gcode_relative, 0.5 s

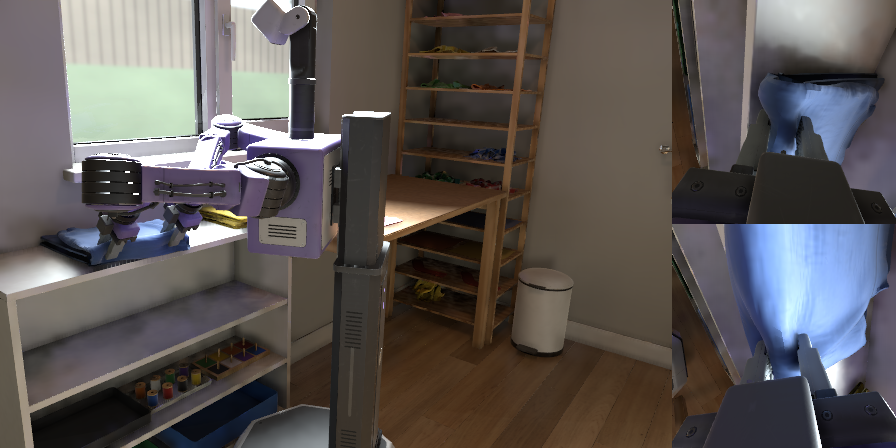R 414 -22 823, 55 -28 -79, 70 -36 61, 31. L 503 124 825, 54 -28 -79, 70 -36 61, 31. Base. Camera -283 1275 1243, 18 -95 -25, -98 -19 3

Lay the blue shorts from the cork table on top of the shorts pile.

T1 G91 G1 X6.3 Y-3.6 Z6.1 A-0.1 B0.0 C0.1 S11.9
T2 G91 G1 X6.4 Y-3.2 Z6.2 A0.0 B0.2 C0.0 S12.1
